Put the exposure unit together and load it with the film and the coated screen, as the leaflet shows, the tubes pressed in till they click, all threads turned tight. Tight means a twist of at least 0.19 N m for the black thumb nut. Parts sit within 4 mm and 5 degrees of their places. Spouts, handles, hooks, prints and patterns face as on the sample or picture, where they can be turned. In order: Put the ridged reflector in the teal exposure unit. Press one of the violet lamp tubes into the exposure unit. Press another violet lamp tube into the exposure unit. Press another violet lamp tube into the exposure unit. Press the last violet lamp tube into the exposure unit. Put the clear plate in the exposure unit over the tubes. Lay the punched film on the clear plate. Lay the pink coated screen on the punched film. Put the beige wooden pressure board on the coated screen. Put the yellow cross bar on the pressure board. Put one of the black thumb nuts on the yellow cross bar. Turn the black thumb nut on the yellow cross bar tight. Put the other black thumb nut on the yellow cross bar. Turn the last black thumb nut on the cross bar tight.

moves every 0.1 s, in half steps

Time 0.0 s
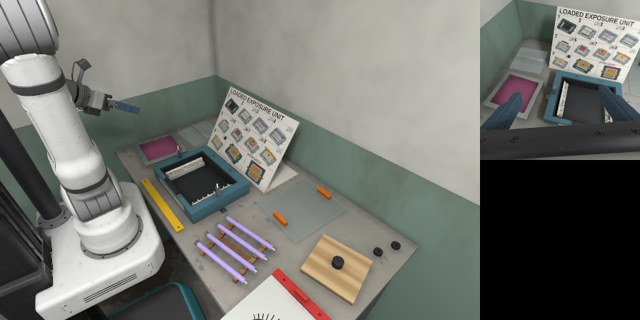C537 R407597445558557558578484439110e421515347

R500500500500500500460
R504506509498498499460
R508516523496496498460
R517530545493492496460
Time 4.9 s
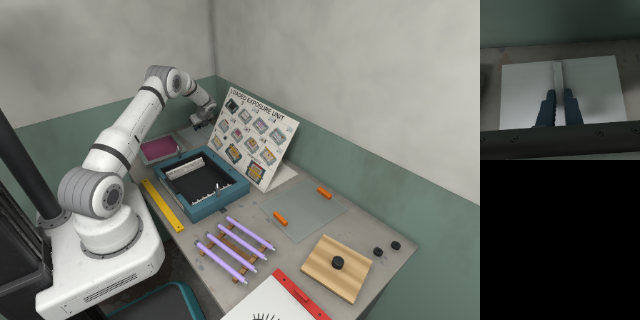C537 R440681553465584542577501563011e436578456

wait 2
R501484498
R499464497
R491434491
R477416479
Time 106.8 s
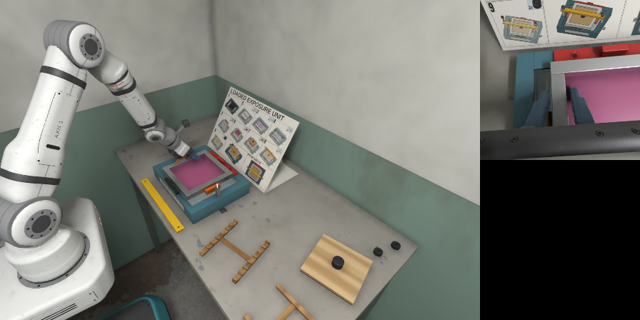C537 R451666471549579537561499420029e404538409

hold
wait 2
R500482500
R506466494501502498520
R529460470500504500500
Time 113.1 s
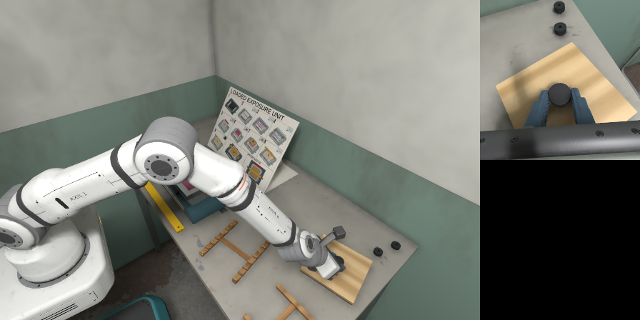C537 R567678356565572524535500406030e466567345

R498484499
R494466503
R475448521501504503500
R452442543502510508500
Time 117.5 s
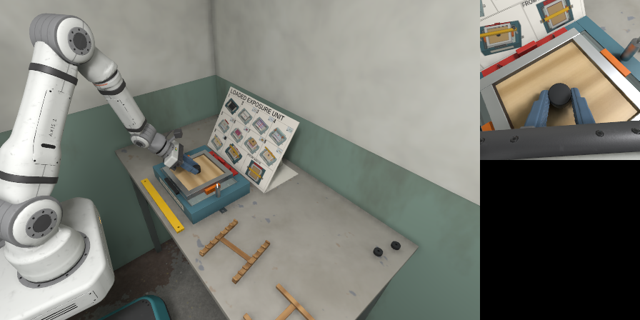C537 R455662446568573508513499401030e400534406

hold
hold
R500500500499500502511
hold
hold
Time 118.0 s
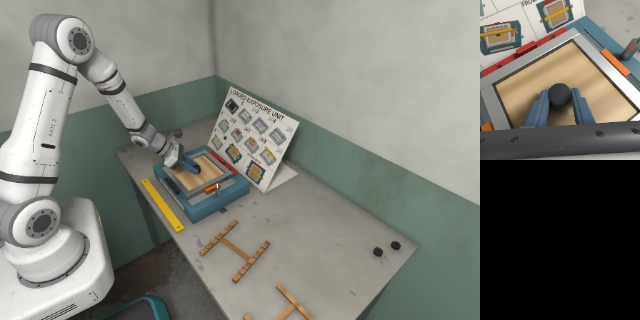C537 R455662446568573508513499401036e400534406

hold
hold
hold
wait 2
R501484498
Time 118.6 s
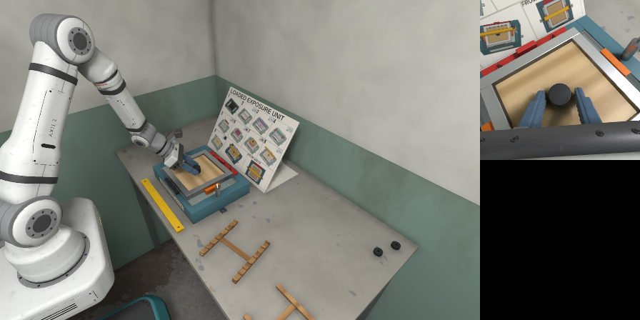C537 R455662446568573508513499401041e401534406

R498466495502502501504
R491458479505512507500
R484460462508520515500
R483468450508526520500
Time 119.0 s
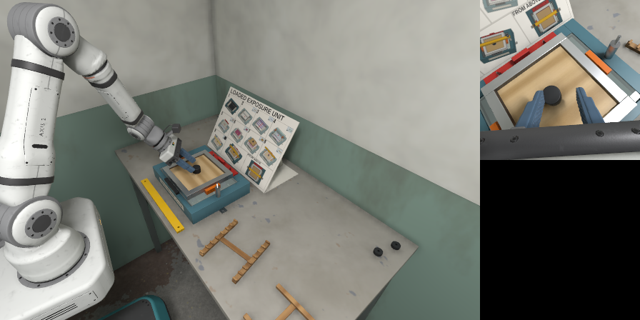C537 R453654441563578504503503400045e398528398

R482476445507530522500
R479486446508530523500
R478490448508530523500
R479496446508530523500
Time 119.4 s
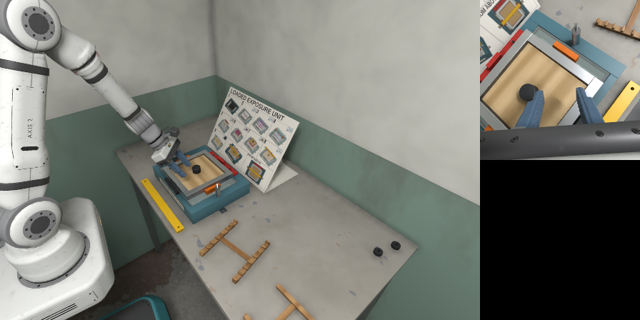C537 R448651429550587497480508402045e396522388

R478502448508530523500
R477510449508530523500
R477516449508530523500
R478520452509530521500
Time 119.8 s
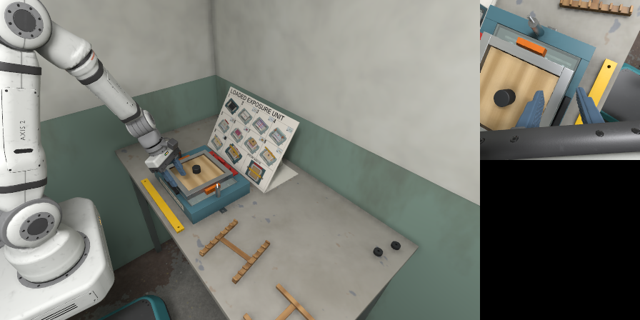C537 R443653419534594494458510410045e397520381

R479522455507528522500
R480524460507528522500
R481526463508530523500
R482528466508530523500
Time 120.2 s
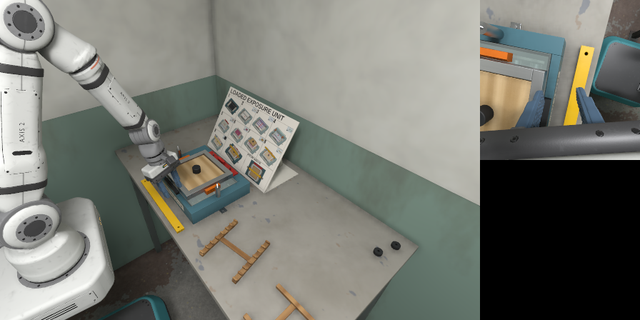C537 R439659410518598495438507422045e400519378

R483528468508530523500
R485526472508528520500
R488522476509524518500
R489518478506520514500
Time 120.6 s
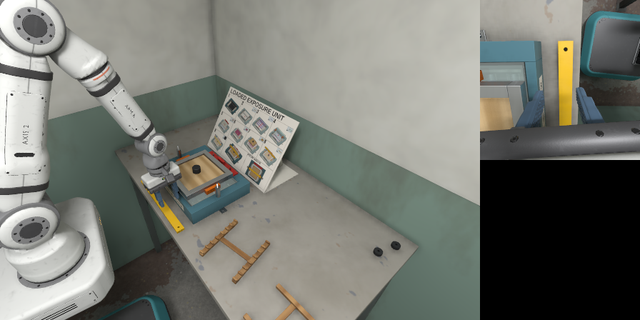C537 R436664405503600499424502435045e405521378

R491514484503516511500
R495508493502508505500
hold
hold
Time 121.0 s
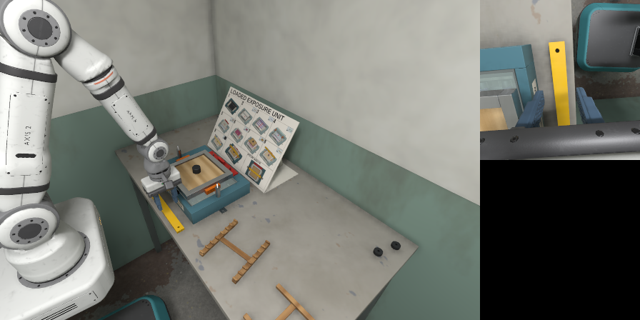C537 R435665403500600500420500439045e408522377

R493508510
R484518521
R472534535
R464544547
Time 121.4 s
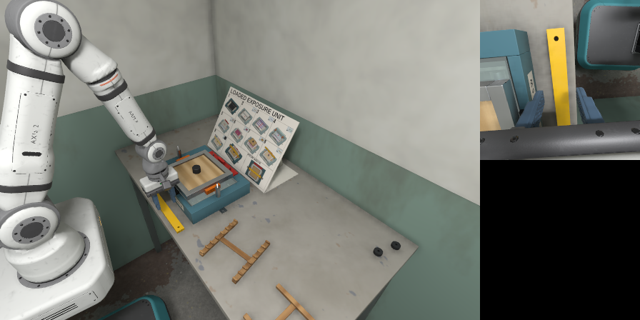C537 R431670409500600499421500439045e409524383

R459550551
R459550551502500501500
R466542543
R474532532
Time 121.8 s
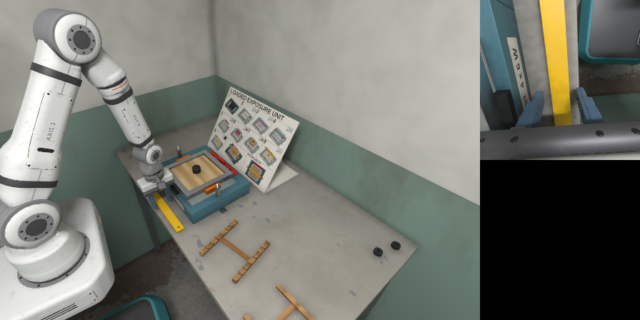C537 R424680419500600500421500439045e410531396

R482522522
R487514516
hold
hold
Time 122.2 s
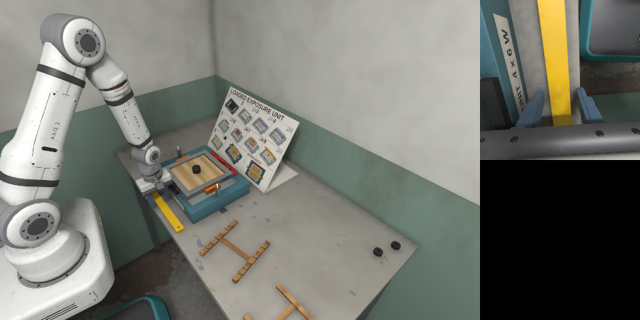C537 R421683421500600500421500439045e409534401

hold
R500500500500500500460
R500500500500500500460
R500500500500500500460
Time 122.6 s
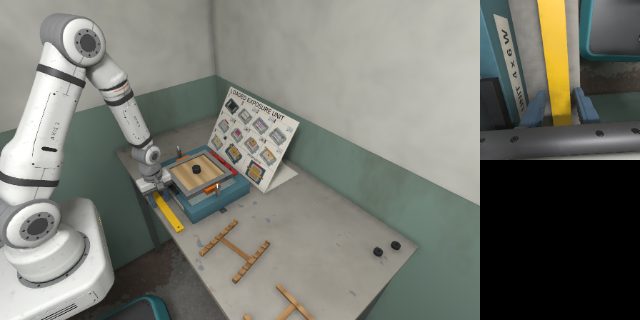C537 R422683421500600500421500439036e409534401

R500500500500500500460
hold
hold
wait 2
R500484500
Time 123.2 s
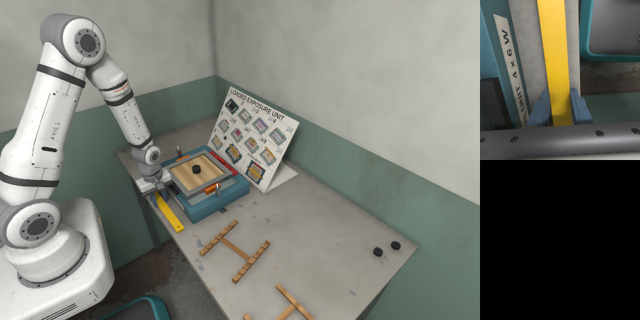C537 R422683421500600500421500439027e409534401

R500466500
R502436501
R507412504
R526404516
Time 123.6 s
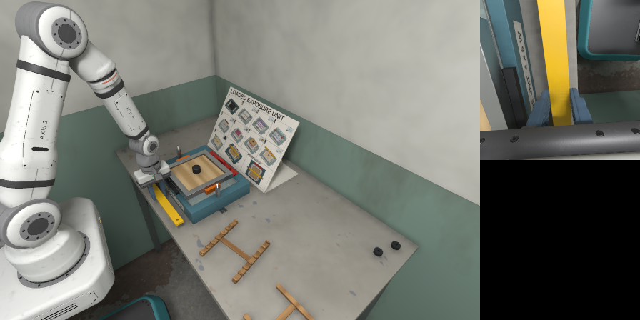C537 R422671422500600500421500439027e403526391

R543412530
R561430543
R573444555
R579456560
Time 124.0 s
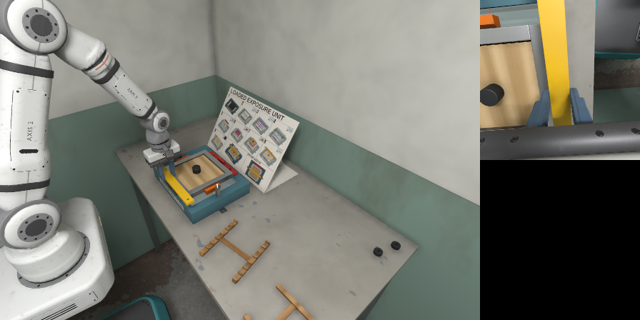C537 R434655430499600500421499439027e402522384

R581464561
R577472564
R571480563
R552496548
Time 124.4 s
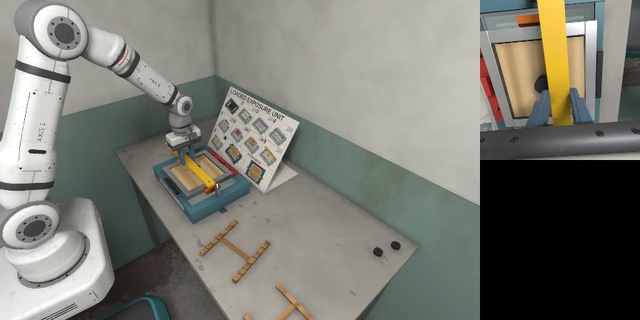C537 R450649443499600500421499439027e409527390

R529508527
R510508510
hold
hold
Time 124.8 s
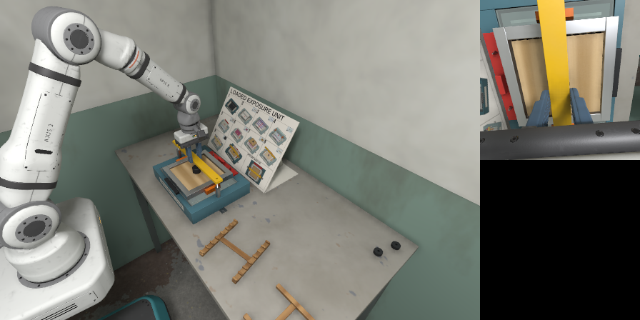C537 R454651447500600500421500439027e412530393

hold
R499506497
R499514497
R499518497
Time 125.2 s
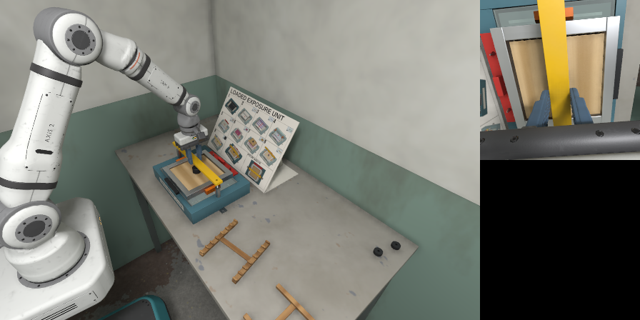C537 R454653446500600500421500439027e412530393

R500518500
R500514500
R500510500
hold
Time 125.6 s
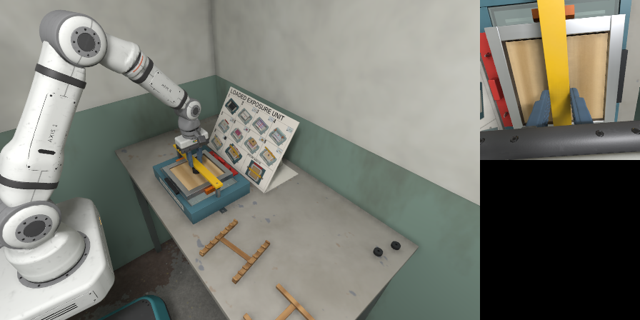C537 R454656446500600500421500439027e413531395

hold
hold
R500506500
R500512500
R500512500
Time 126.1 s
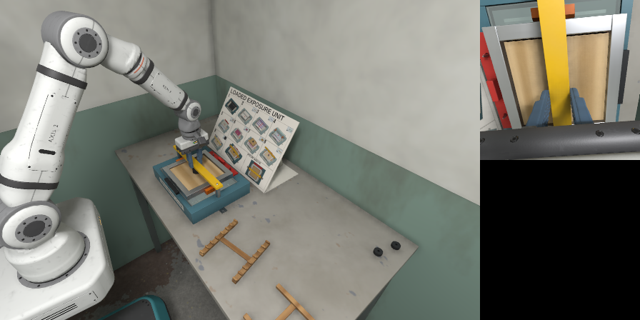C537 R454658446500600500421500439027e414532395

R500508500
hold
R500502500500500500511
hold
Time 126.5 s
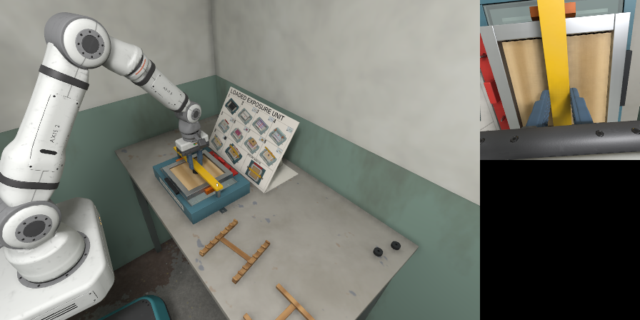C537 R454659446500600500421500439030e414533396

hold
hold
hold
hold
R499482497
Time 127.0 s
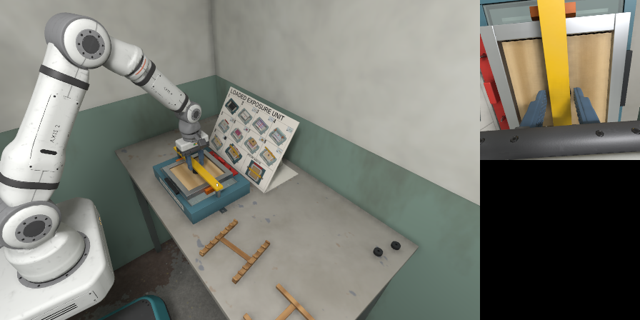C537 R454659446499600500421500439038e414533396

R506468494500500500506
R534462479496496495500
R566470460493494492500
R589482448490492488500
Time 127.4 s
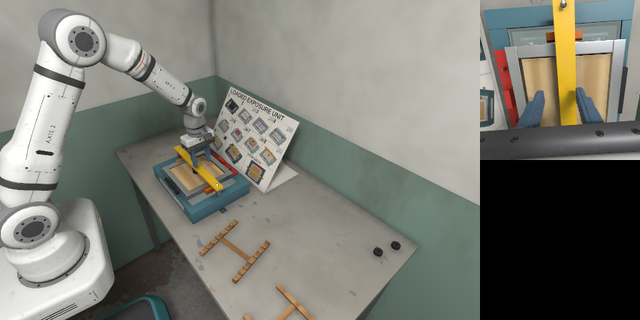C537 R463652441503600497422501437044e415531392

R596492438490490485500
R598498439490488485500
R598500439490488485500
R599504437490490485500
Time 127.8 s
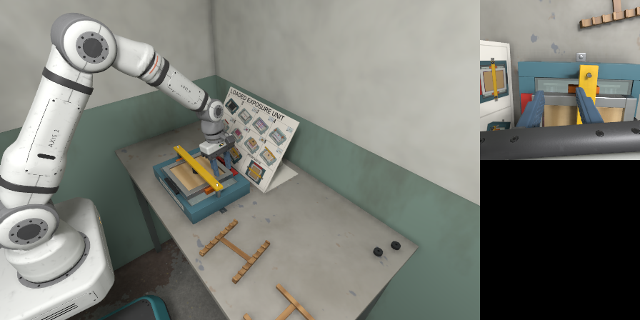C537 R484651428514599491428503431044e421532388

R599506437490490485500
R599508437490490485500
R598510439490490485500
R598514439490490485500
